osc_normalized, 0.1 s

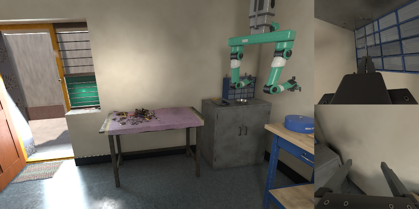R 364 -236 326, 91 9 -41, 10 -100 0, 80. L 445 255 312, 83 39 -41, -42 91 0, 3. Base. Camera -1702 -722 714, 56 78 -28, 81 -59 -5

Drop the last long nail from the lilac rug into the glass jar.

[0.000, 0.000, 0.000, 0.000, 0.000, 0.000, -1.00, 0.058, 0.027, 0.055, 0.000, 0.001, -0.029, 0.99, 0.002, -0.001, 0.000]
